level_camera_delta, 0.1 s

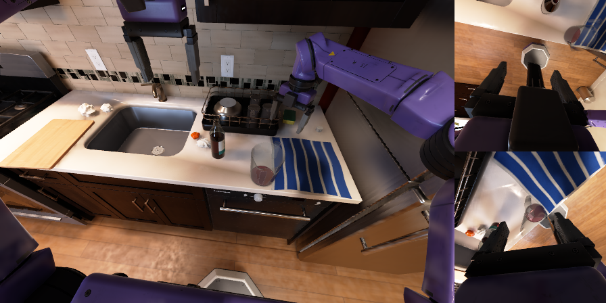R 203 358 448, -4 100 -5, 71 0 -70, 94. L -118 154 349, 0 100 0, 99 0 -12, 94. Camera 1505, 0 75 66, 100 0 0

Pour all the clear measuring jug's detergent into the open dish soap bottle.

R500526502500488500500 L500500500
